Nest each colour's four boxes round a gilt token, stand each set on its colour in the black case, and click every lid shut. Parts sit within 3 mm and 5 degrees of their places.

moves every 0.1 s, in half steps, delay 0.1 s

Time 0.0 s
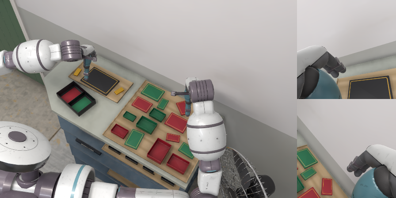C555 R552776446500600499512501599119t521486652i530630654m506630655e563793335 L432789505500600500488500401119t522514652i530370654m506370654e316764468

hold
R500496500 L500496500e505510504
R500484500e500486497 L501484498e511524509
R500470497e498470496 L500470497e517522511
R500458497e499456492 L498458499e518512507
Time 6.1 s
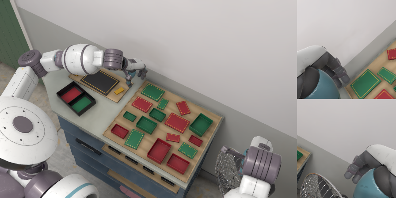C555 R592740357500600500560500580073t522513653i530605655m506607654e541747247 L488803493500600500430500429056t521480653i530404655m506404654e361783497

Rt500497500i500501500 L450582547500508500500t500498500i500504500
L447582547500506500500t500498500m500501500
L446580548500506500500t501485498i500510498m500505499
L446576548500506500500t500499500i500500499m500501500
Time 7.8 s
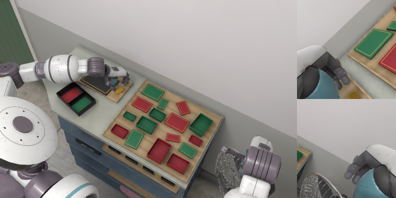C555 R592740357500600500560500580076t522510653i530607655m506606655e541747247 L467840511500600500423500436049t521477653i530407654m506407654e331797490

L500524497
L498520499
L500514500
hold
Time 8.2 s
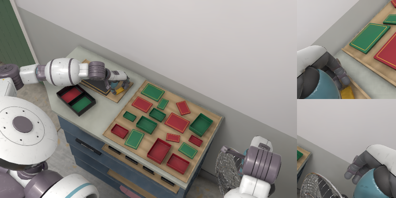C555 R592740357500600500560500580076t522510653i530607655m506606655e541747247 L467845511500600500423500436049t521477653i530407654m506407654e331798489

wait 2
L502500501
L502498501
Lt501500501
hold
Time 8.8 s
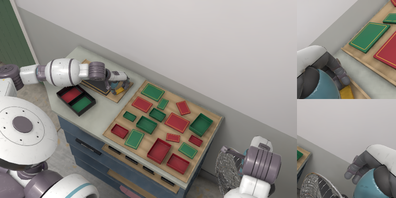C555 R592740357500600500560500580076t522510653i530607655m506606655e541747247 L467845511500600500423500436050t521477653i530407654m506407654e331798489

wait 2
Lt500499500i500501500m500501500
Li500505500m500505500
Li500508500m500508500
Li500510500
Lt500493499i500499500m500499500
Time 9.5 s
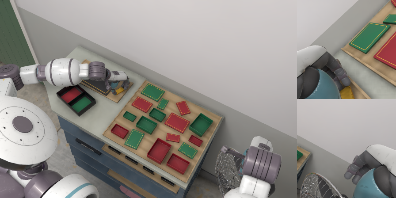C555 R592740357500600500560500580076t522510653i530607655m506606655e541746247 L467844511500600500423500436045t521478654i530412655m506412655e331798489

Lt500491498i500499499m500498499
hold
Lt500494500i500502500m500501500
L499502502t501495500i500503500m500502500
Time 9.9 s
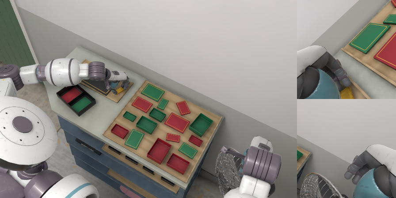C555 R592740357500600500560500580076t522510653i530607655m506606655e541747247 L467844511500600500423500436038t521470652i530412654m506412654e331798489

hold
Lt501495499i500503500
Lt501494499m500502500
L500502500t501493498i500503499
L500498500t501492498i500503499m500503499
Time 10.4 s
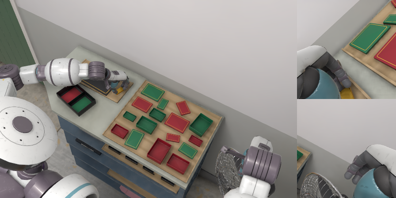C555 R592740357500600500560500580076t522510653i530607655m506606655e541747247 L467844511500600500423500436035t522469653i530415654m506412654e331798489

L500486500
L501470498500502500500
L508448494500504500500
L519436484500506500500
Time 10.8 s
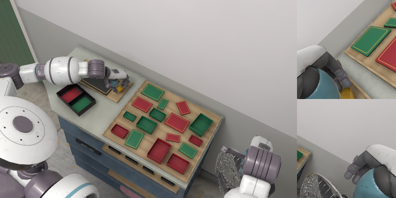C555 R592740357500600500560500580076t522510653i530607655m506606655e541746247 L468838511500600500422500437035t522469652i530415654m506412654e332796490

L546446468500516500500e540480515
L570468452500524500500e561490515
L583488442499528502500e572504511
L586500439499530502500e579512507
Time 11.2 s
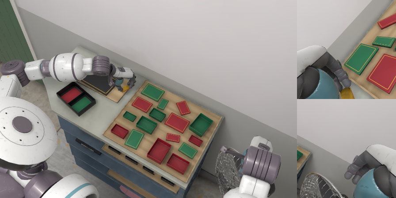C555 R592740357500600499560500580076t522510653i530607655m506606655e541746247 L481830501500600500413500450035t522469652i530415654m506412654e344794493

L586502439498530499500e576510504
L583502439498530499500e575506501
L582500438500530500500e579506499
L584500438501530498500e582506496
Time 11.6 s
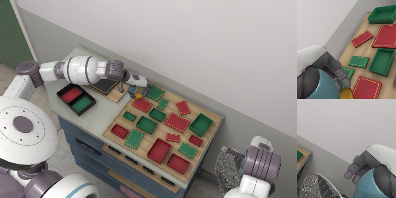C555 R592740357500600499560500580076t522510653i530607655m506606655e541746247 L499830487499600500404499472035t522469652i530415654m506412654e362796493

L586502439500530497500e583506492
L585502441498530499500e584502488
L583502439500530500500e587502485
L583500439500528500500e587502482
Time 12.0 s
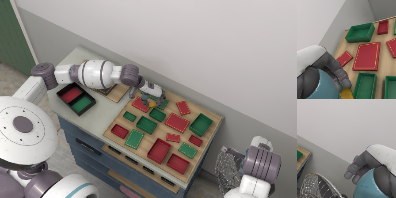C555 R592740357500600499560500580076t522510653i530607655m506606655e541746247 L518830474499600500400499495035t522469652i530415654m506412654e381796491

L583502439498528499500e586500479
L583502439500530497500e587498475
L583502439501530498500e588498470
L584500438500530500500e591496464
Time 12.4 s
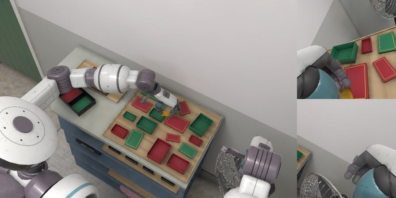C555 R592740357500600499560501580076t522510653i530607655m506606655e541746247 L536831461500600500401499517035t522469652i530415654m506412654e401796485

L584500438498530499500e590494459
L583500439500530497500
L583502439501528498500
L583502439500528500500
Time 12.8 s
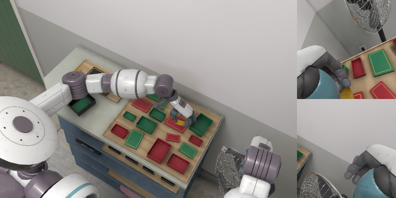C555 R592740357500600499560501580076t522510653i530607655m506606655e541746247 L555831447500600500408500539035t522469652i530415654m506412654e422794475

L581500443501528498500
L574500447501526498500e579470444
L556500459500520497500e562458461
L538498474500512497500e539462476
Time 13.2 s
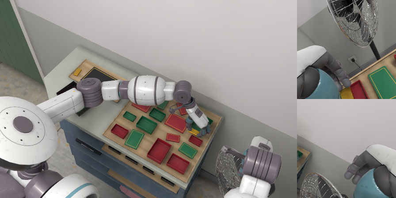C555 R593740357500600499560501580076t522510653i530607655m506606655e541746247 L571831435500600500417500556035t522469652i530415654m506412654e440788462

L516500487500506500500e519478487
hold
hold
hold
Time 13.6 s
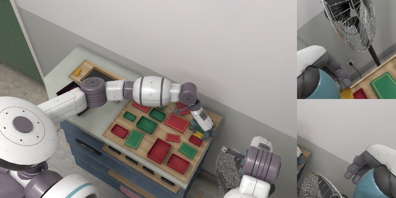C555 R592740357500600499560500580076t522510653i530607655m506606655e541746247 L573831434500600500419500558035t522469652i530415654m506412654e442785461

L495516493500496497500e492498512
L492532488500494497500e484494518
L489538488500494500500e486490517
L491534489500496500500e490490512
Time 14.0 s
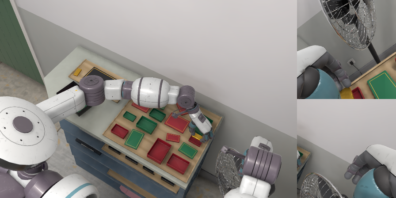C555 R592740357500600500560500580076t522510653i530607655m506606655e541747247 L571837432500600500417500556035t522469652i530415654m506412654e440784463

L495530496e495498506
L498522499
L500512500
hold
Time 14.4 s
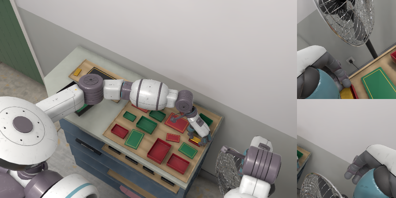C555 R593740357500600500560500580076t522510653i530607655m506606655e541747247 L571842431500600500417500555035t522469652i530415654m506412654e439784464

hold
hold
L498500499
hold
hold
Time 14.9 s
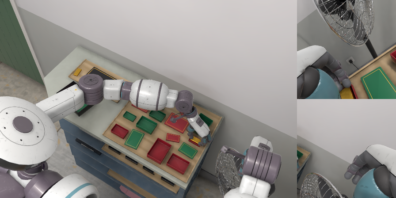C555 R592740357500600500560500580076t522510653i530607655m506606655e541746247 L571842431500600500417500555035t522469652i530415654m506412654e439784464

hold
Lt498509500i500497500m500496500
Lm500497499
Lt498510500m500496499
Li500495500m500495500
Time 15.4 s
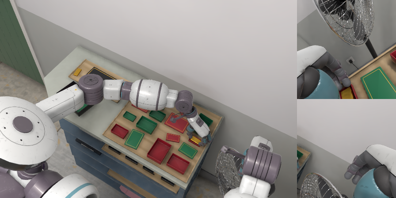C555 R592740357500600500560500580076t522510653i530607655m506606655e541746247 L571842431500600500417500555046t520477652i530412654m506408653e439784464

Lt500501500i500495500m500495501
Lt500500501
Li500499501
hold
hold
